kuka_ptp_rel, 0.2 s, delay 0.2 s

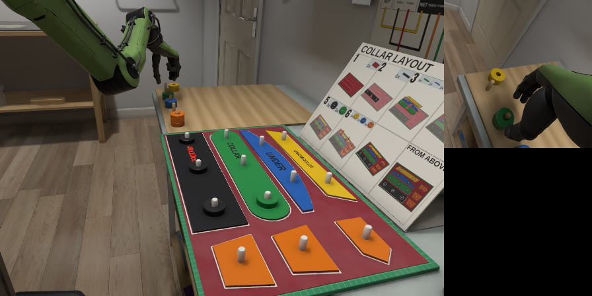R joints 28 24 85 -84 36, 600 -384 87, 0 0 -100, 75 -67 0, 49, tips 14 15 125, 23 78 126, 7 79 125, -10 40 66. Torso joints 712. Base. Camera -544 -507 397, 89 -7 -45, -6 -100 3

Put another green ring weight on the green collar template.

PTP_REL {A1 -0.97, A2 -0.21, A3 -2.62, A4 3.87, A5 -0.41}
GRIP(48.8)
